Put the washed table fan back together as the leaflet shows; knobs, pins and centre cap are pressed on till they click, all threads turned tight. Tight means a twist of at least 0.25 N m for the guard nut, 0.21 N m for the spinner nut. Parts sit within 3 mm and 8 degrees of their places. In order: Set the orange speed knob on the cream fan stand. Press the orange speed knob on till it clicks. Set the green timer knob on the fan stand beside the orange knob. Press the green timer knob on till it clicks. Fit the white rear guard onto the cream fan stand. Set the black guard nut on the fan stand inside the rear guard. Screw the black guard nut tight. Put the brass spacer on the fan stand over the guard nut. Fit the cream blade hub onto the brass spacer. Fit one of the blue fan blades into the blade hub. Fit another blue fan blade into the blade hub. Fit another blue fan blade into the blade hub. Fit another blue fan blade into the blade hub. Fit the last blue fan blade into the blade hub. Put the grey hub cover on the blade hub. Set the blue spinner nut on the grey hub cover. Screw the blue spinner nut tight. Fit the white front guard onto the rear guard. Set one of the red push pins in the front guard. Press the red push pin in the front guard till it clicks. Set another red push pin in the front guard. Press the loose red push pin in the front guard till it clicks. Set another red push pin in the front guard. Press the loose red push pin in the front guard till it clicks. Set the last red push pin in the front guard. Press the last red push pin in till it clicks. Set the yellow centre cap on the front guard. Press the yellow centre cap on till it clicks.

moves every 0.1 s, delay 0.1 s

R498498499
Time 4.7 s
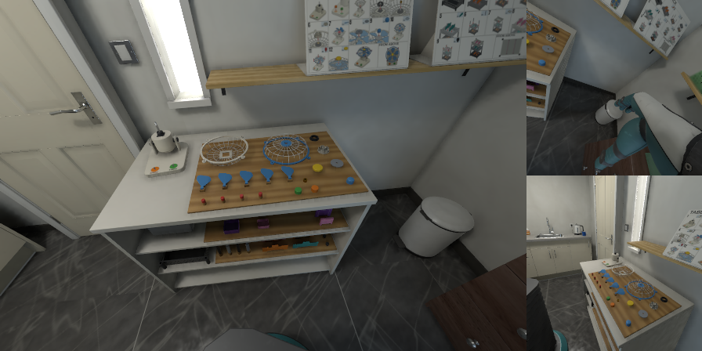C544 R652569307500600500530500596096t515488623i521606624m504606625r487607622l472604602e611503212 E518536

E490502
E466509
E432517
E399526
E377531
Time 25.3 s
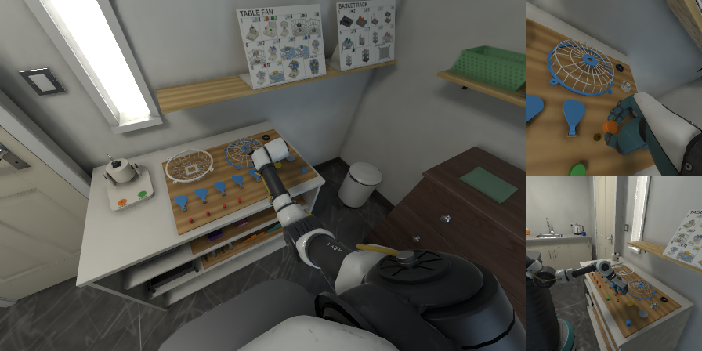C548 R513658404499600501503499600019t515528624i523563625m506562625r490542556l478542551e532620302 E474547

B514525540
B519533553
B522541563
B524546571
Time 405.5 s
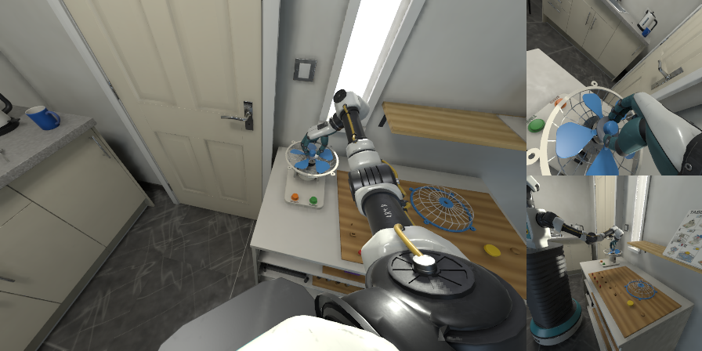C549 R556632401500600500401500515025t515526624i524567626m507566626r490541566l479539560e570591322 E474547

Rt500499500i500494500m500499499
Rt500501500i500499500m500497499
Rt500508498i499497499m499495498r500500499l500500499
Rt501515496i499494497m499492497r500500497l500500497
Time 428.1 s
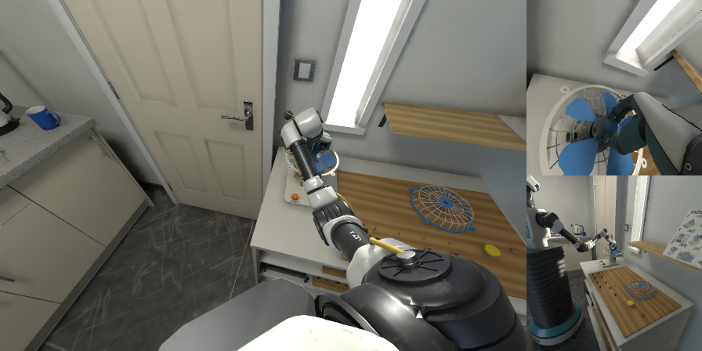C549 R556632400500600500572500569023t515527624i524566625m507566625r491540566l479539559e552614309 E474547

Rt502516495i499491497m500492496r500500498l500501498
Rt503527490i498484495m499486494r500500497l500500497
Rt503529488i497483495m499485494
R500497499500504500500t503529488r499500497l501500498
R500497499500512500500r499500497l501501498
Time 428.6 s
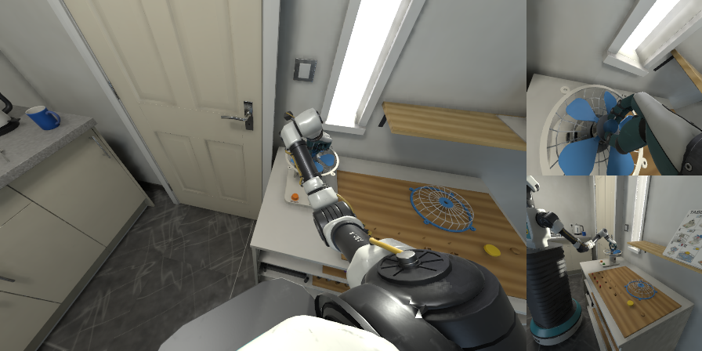C549 R556633400500600500572500569019t516530624i524564625m506564624r491540563l479539557e552614309 E474547

R500497498500520500500m499486494l501501498
R500497498500524500500r500500497l500500498
R500497498500525500500
R501497498500525499500r500501497l500500498
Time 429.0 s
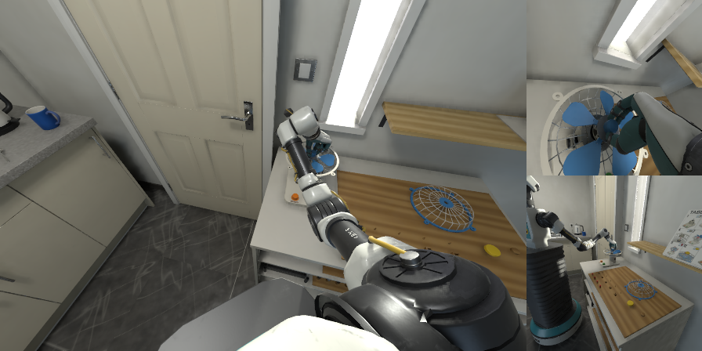C549 R556633400500600500586500550018t511531623i524563625m505564625r490540560l479540554e545611313 E474547

R501497497500525499500
R501497496499526500500t511528489r500501498l500501498
R502497496499526500500
R501497497500525500500t514528488i497485494r500501498l500501499
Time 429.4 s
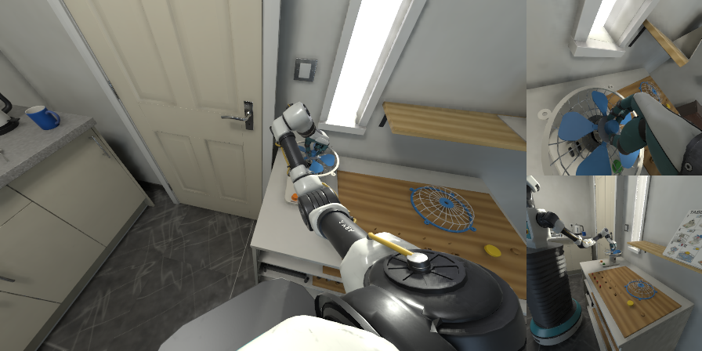C549 R557633400500600500597500525016t508532623i524563625m505563624r490541558l479540552e541607316 E474547

R500497499500521500500
Rt514529488i497485494m500490496r500501499l500501499
hold
R500496499500501500500
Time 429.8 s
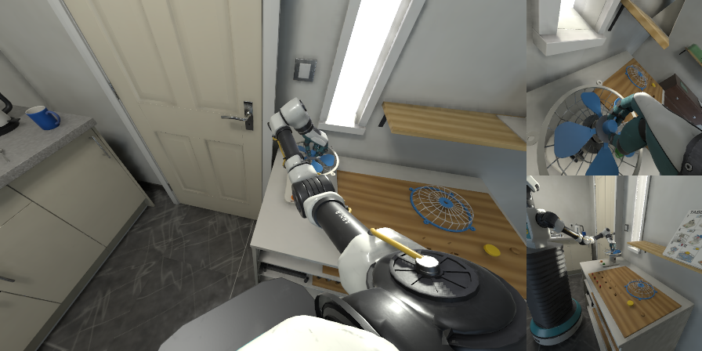C549 R557633400500600499600500499015t508532623i524562625m505561624r490542556l478541551e537600321 E474547

Rt516528488i497484494r500501500
hold
Rt514523491i497487495m500492497
Rt505509498i498495499m500497499
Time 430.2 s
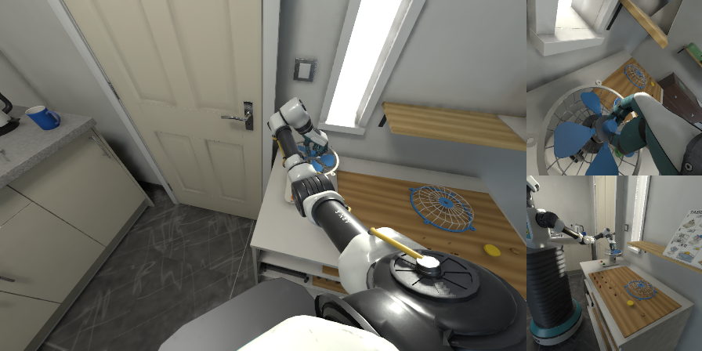C549 R557633400501600499600499498015t509532623i525563625m506561624r490543556l478542551e537600321 E474547

Rt499499500i499501500m500501500r500499500
Rt499497500i500503500m500504500
Rt500496500i500504500m500505500
Ri500504500m500504500
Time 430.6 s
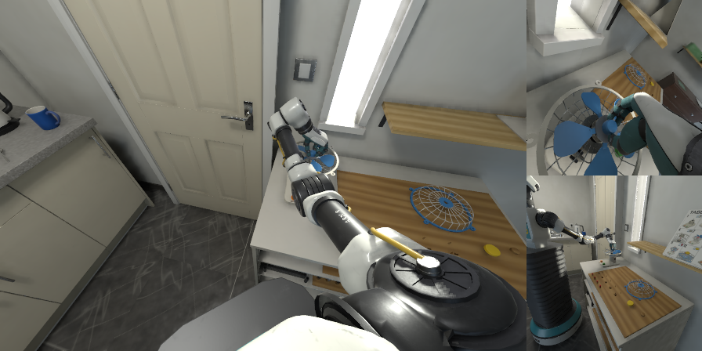C549 R557632400500600499600500498021t508529623i525565625m505563624r490542556l478542551e536600322 E474547

Rt501498500i500501500m500502500
hold
Rt500498500
Rt503498501i499500500m500501501r500499502l500499501
R500497498t505499501i499501500m501502501r500498506l501498505
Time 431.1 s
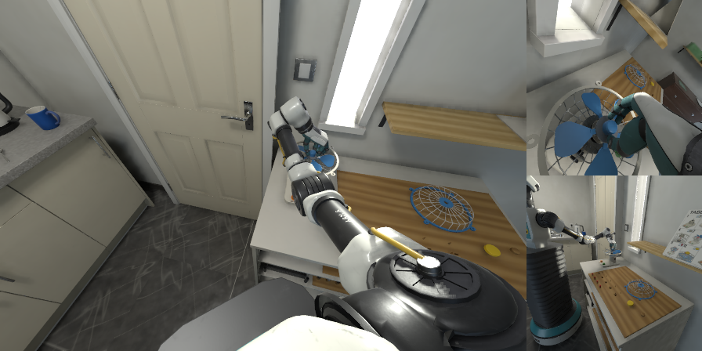C549 R557632400500600499600500498026t509526623i525567625m505566624r490542556l478542551e537599322 E474547

R500488498500495500500m501502501r500499505l500499504
R500479498500488500500t503500500i500501500l501499506
R499473499500484500500t502500500m500501500r500500502
R499474498500485500500r500500502l501499504
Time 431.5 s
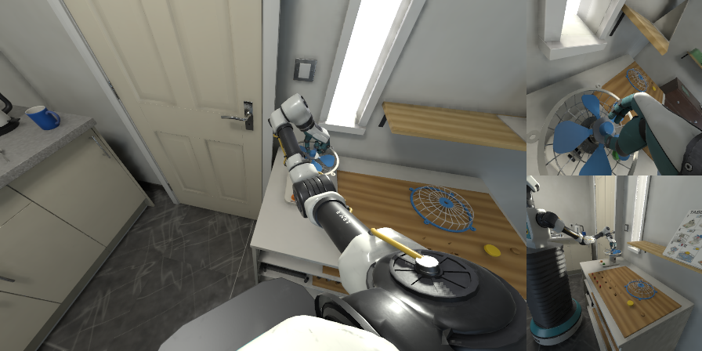C549 R557628400500600499600500507028t514525624i524568625m506568625r490541561l478540556e538600321 E474547

R499481498500490500500m500501500l500500502
Rr500500502
Rr500500502l500500501
hold
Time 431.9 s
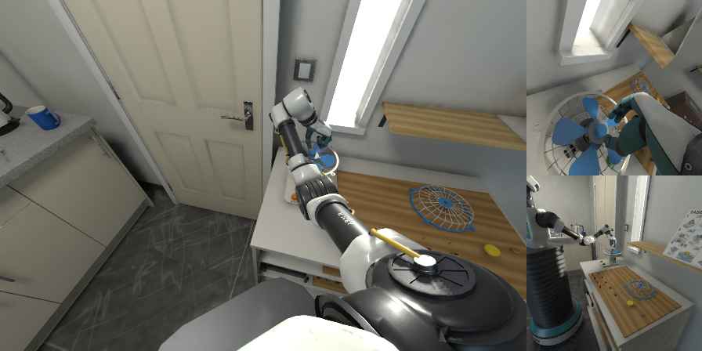C549 R557622400500600499598500519029t514525624i524568625m506569625r490540564l479539559e539602320 E474547

Rr500500502
hold
R500498499501499500500t501499500i500501500m500501500
R500498499501493500500
R500499499500485500500
R499499498500480500500
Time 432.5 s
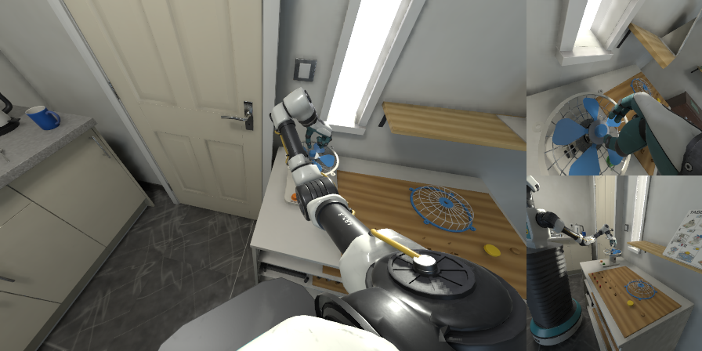C549 R557622400500600500597500523030t515524624i524569625m506570625r490540566l479539560e541604319 E474547

R499499498500478500500
R499498499500478500500
R500499499500478500500
R500498499500478500500
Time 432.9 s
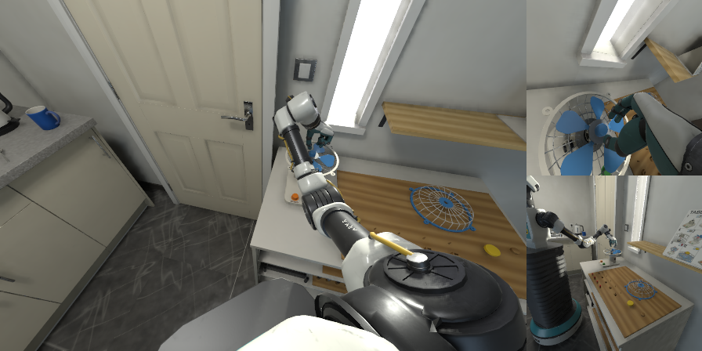C549 R557623400500600500587500549031t515524624i524569625m506570625r490540566l479539560e546608315 E474547

R499499499500478500500
R499498499500478500500
R499499498500478500500
R499499498501478500500
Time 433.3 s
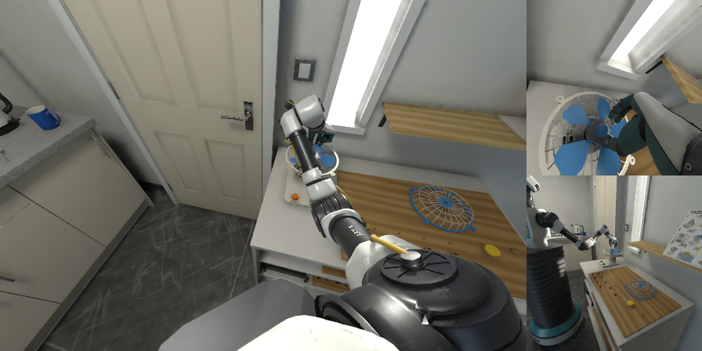C549 R556623401500600499570500572031t515524624i524569625m506570625r490540566l479539560e553611312 E474547

R500499498500478500500
R500499499500478500500
R500498499500478501500
R499498499500478501500
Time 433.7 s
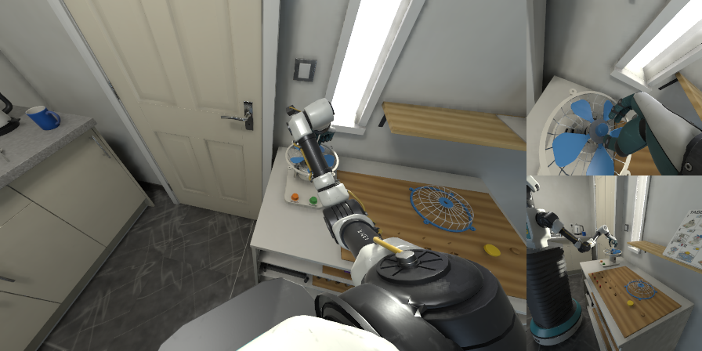C549 R557623400501600499547500589031t515524624i524569625m506570625r490540566l479539560e562612309 E474547

R499499498500479500500
R499500499500481500500
R499502499501484500500
R500508499501490501500
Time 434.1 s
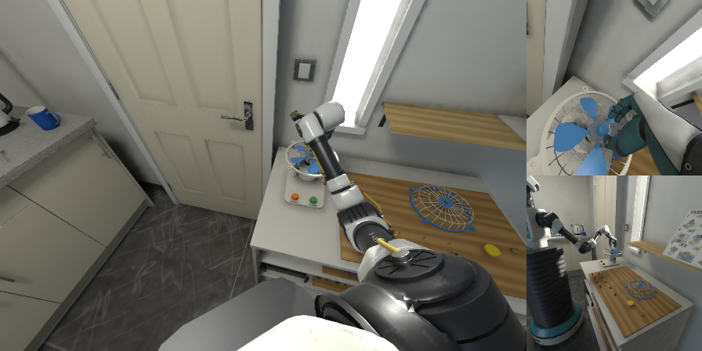C549 R556624401501600499522500598031t515524624i524569625m506570625r490540566l479539560e570611307 E474547

R500515498500495500500
R499513498
R499506499
hold
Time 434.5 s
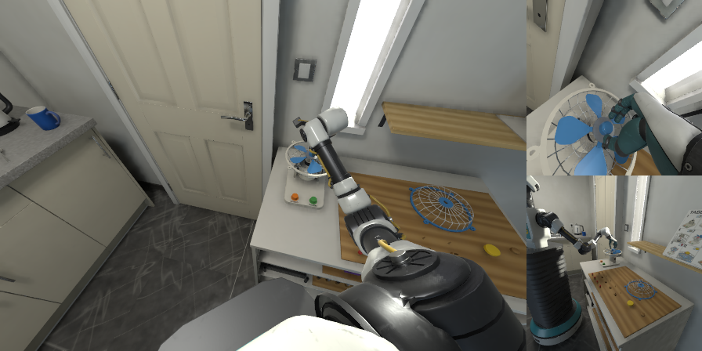C549 R556629400500600500515500599031t515524624i524569625m506570625r490540566l479539560e571612305 E474547

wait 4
R499498499
hold
hold
R499498499
hold
hold
R500504499
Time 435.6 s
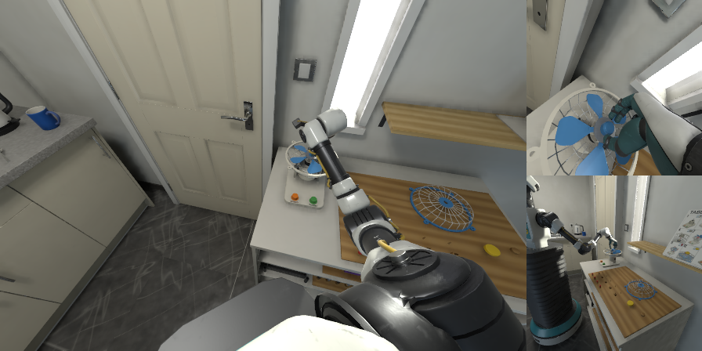C549 R556629401500600500515500599031t515524624i524569625m506570625r490540566l479539560e571612305 E474547

R500510499t500504500i500496500m500496500
R500510499
Ri500496500m500496500
Rt500503500i500496500m500496500
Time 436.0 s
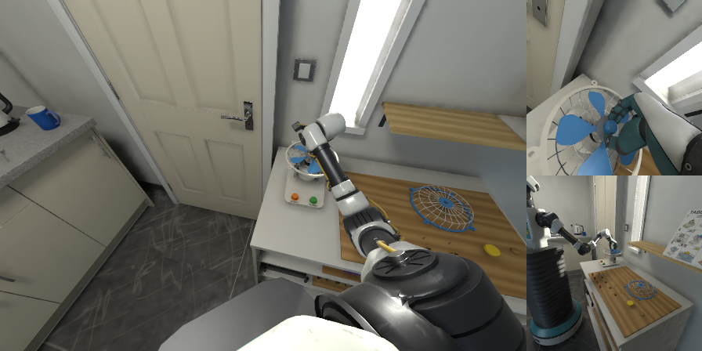C549 R556632401500600500515500599024t515527624i524565625m506566625r490540566l479539560e571613304 E474547

Rt500499500i500496500m500496500
Ri499500500m500501500
Rt501513497i499495499m500495498r500500498l500500499
Rt502527491i498488496m499488495r500500497l500500497
R500498498500501500500t503535485i498483493m499483492l501500497
R500498499501509500500t503533486r500500497
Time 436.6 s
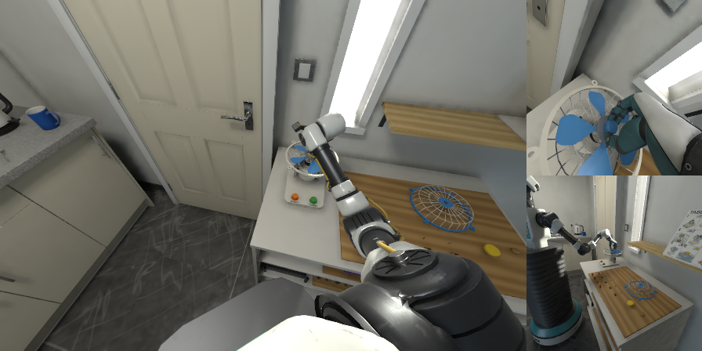C549 R556632401500600500515500599019t516529624i524563625m506564625r491540564l479539558e571613304 E474547

R500497499501517500500t503533485i497483493m500483492r500500497l501501497
R500497499500523500500i497483494
R500497499500525500500m499483493r499500497l500500498
R500497499500525500500t507533485r499500497l500500498
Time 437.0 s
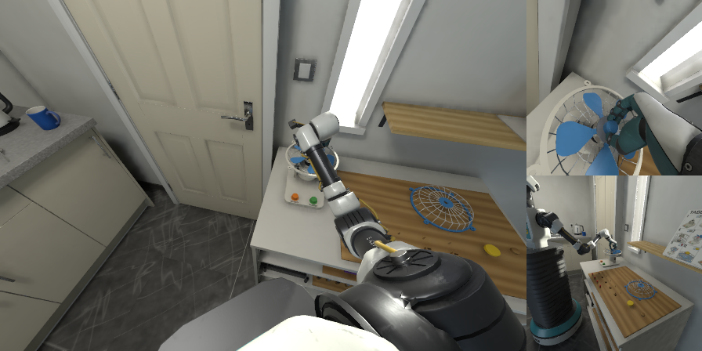C549 R556632401500600500539500592018t512530623i525561625m507564625r490540560l479540555e563615305 E474547

R500497499500525500500
R501497499500525500500t511533486m499482492r500501497l500501498
R502497498500523500500
R502497498500516499500t515533486l500501498
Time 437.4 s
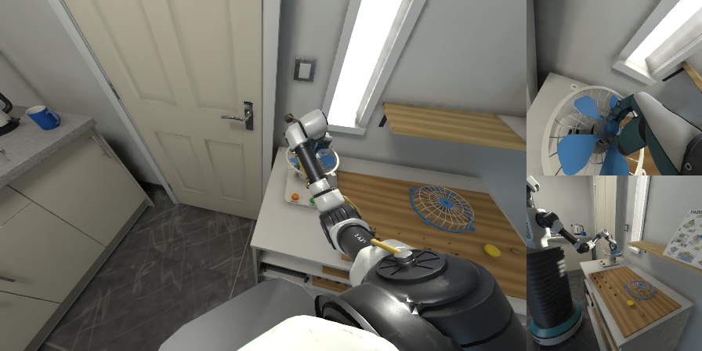C549 R556632401500600501565500576016t506531623i525559624m506564625r490541557l479541552e555614308 E474547

Rt517533486r500501499
R500496497499503500500t518533485m500481491l500501499
hold
Rt519533485r500502499
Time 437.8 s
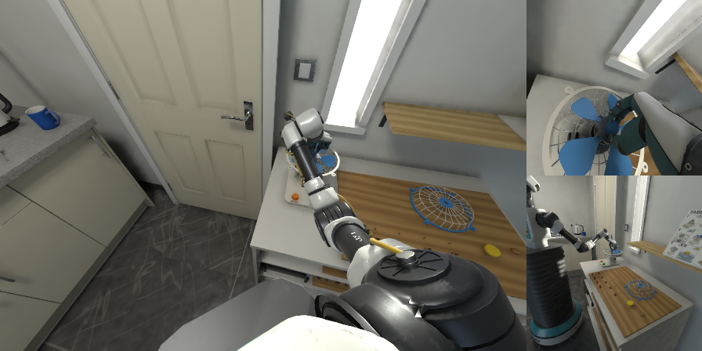C549 R556632401500600500570500572016t507531623i526559624m507565625r490542556l478542551e553614308 E474547

hold
Rt511518495i497493497m498490496r500501500
R500496498t499500500i500499500m499500500r500499500
Rt499498500i500501500m500502500
Rt500496500i500504500m501504500r500499500
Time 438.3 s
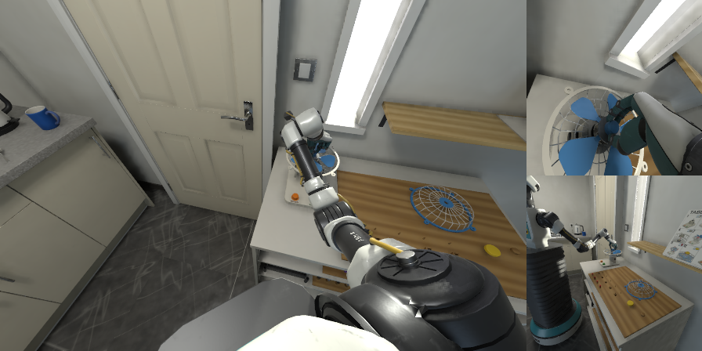C549 R556632401500600500570500571020t507529623i527561625m507567626r490542556l478542551e552614309 E474547

Rt503494500i500507500m500506500r500498502l500499501
Rt506494501i499508500r500498506l501497503
Rt506497501i497506500m499501500r500500505l500499504
Ri498503501r500500504l500499503
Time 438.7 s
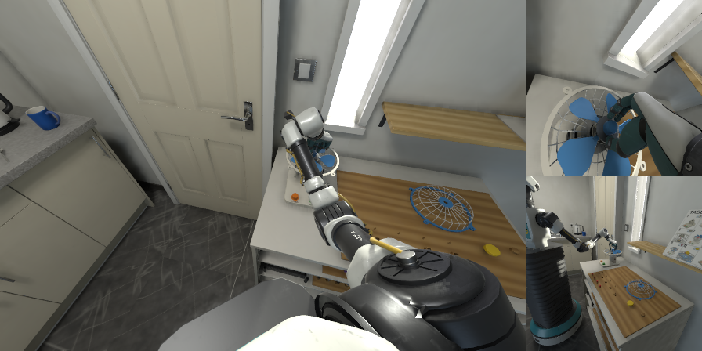C548 R557632401500600500570500571033t512523624i525570625m507572626r490540561l478540554e552614310 E474547

Rt503501501i499500501l500501504
Rt502501500i500499500m500499500r500500502l501499504
R499492498r500500502l501499504
R500483498
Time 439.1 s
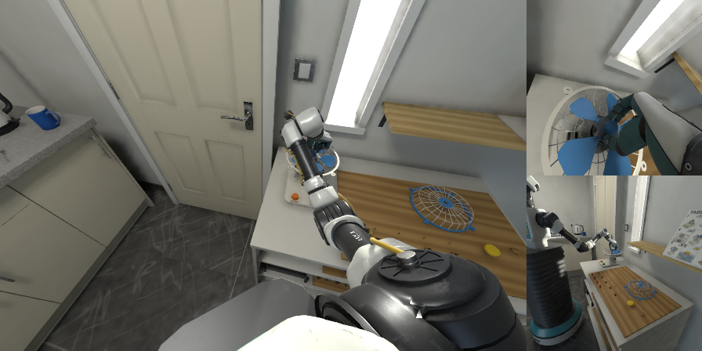C549 R556632401500600500570500571031t515524624i524569625m506570625r491541563l479539558e552614310 E474547

R500474499r500500502
R500472499r499500502
R499477499
Rr500500501
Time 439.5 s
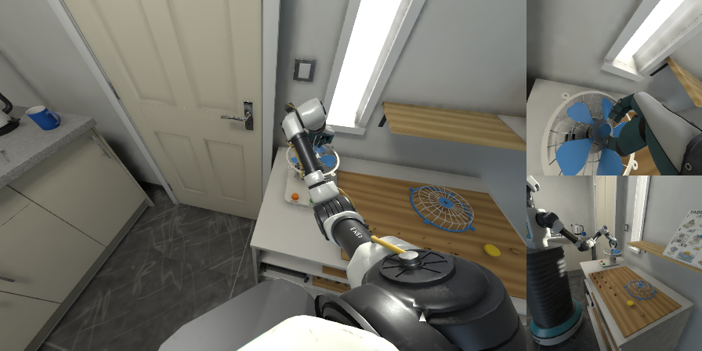C549 R557623401500600500570500571031t515524624i524569625m506570625r490540565l479539559e552611312 E474547

hold
R500498498
hold
Ri500501500
Rt500493501i500510500m500504500r500500501
Rt499473501i500530498m500520500r499501515l500499505
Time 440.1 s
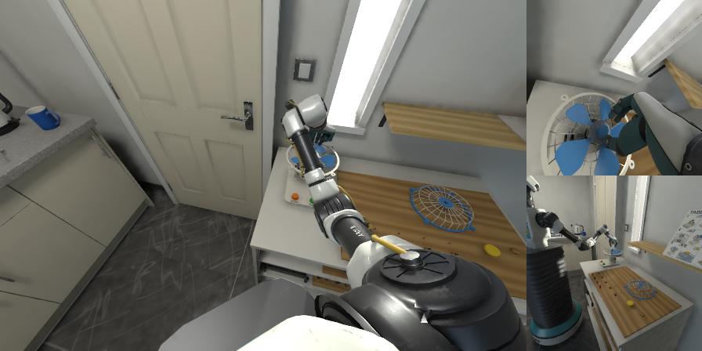C549 R557622401500600500570500571031t515524624i524570625m506570625r490540566l479539559e552611313 E474547

Rt498455493i498543491m499537495r497523541l499507529
Rt500451483i497546484m498550485r496564545l494540545
Rt499465482i497531485r496587521l489578525
Rt500482488i498517489r500568498l491575498
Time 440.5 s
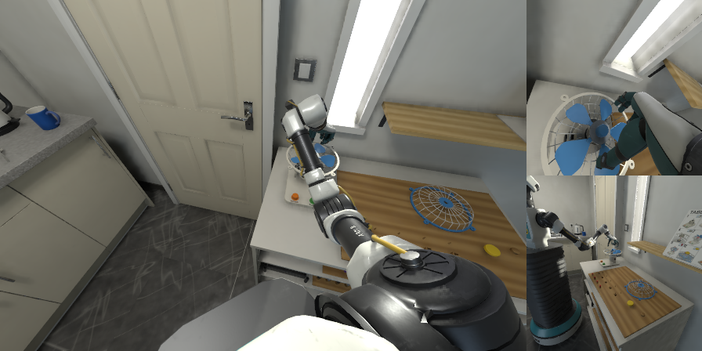C549 R557622401500600500570500571096t514475616i522619614m505615617r487579615l476559601e552611313 E474547

Rt501494495m499510494l495545482
Rt502498497r502509495l501514488
R501498498t501503502i500496504m500496504r501496504l503500500
R511498493t500504504m500495504r500495504
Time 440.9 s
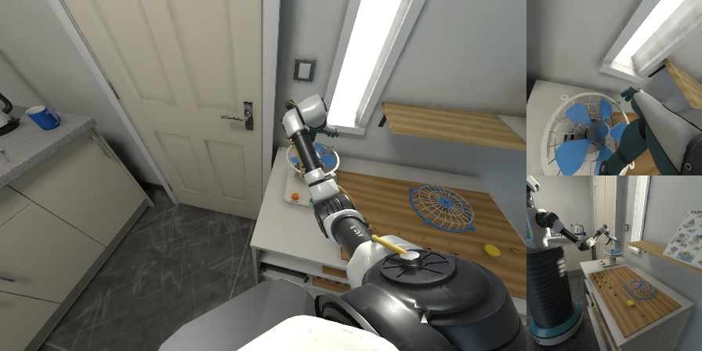C549 R557622401500600500570500571096t515464607i521629607m504629609r487630606l469621588e552611313 E474547

R525498487500499500500t500504504i500495504m500494504r500495504
R541498481500498500500t500505504i500494504m500496503r500496503
R551498477
R556501476500498500500t500503502
